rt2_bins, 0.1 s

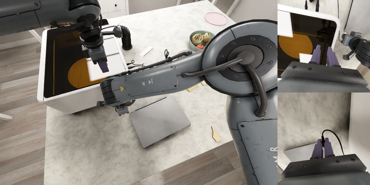R 406 77 76, 0 0 -100, 95 30 0, 11. L 541 140 282, 0 0 -100, -96 -29 0, 24. Base. Camera 223 -2 654, 45 -1 -89, -3 -100 0

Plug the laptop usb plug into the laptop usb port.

0 128 129 125 128 128 130 255 128 128 128 128 128 128 189 128 128 128
